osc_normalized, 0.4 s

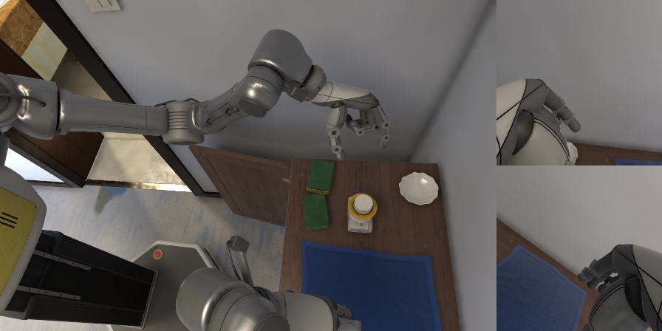R 670 -12 1090, 0 0 -100, 100 0 0, 104, tips 9 -10 133, 25 112 135, 7 113 135, -11 113 131. L 749 286 1148, 24 -52 -82, -92 -39 -2, 40, tips 12 -12 134, 16 -89 136, 6 -47 80, -11 -43 71. Camera 685 -45 1698, -24 44 -86, 97 15 -19

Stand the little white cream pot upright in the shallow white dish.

[0.000, 0.000, -0.170, 0.000, 0.000, 0.000, -1.00, 0.000, 0.000, 0.000, 0.000, 0.000, 0.000, 0.000, 0.000, 0.000, 0.000, 0.000, 0.000, -0.003, 0.002, -0.168, 0.000, 0.000, 0.000, 0.22, 0.000, 0.000, 0.000, 0.000, 0.000, 0.000, 0.000, 0.000, 0.000, 0.000, 0.000, 0.000]
